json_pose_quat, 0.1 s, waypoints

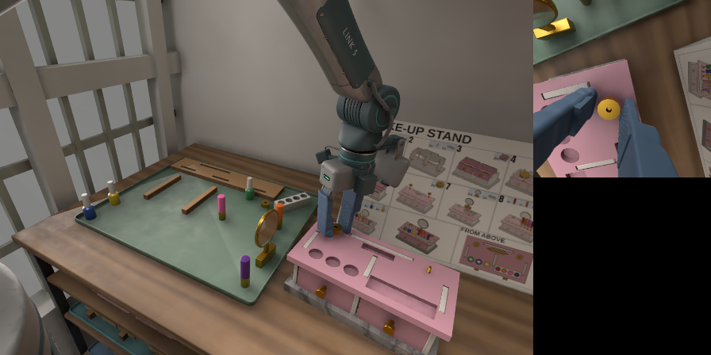R 607 -271 108, -1 0 -100, 83 -55 -1, 32. Base. Camera 111 -376 483, 75 44 -49, 52 -85 4
{"arm": {"position": [0.607, -0.271, 0.108], "rotation": [0.001, -0.882, -0.472, 0.004], "gripper": 0.032}, "base": [0.000, 0.000, 0.000]}

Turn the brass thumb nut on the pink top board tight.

{"arm": {"position": [0.608, -0.261, 0.108], "rotation": [0.000, -0.660, -0.751, 0.004], "gripper": 0.031}, "base": [0.000, 0.001, 0.000]}
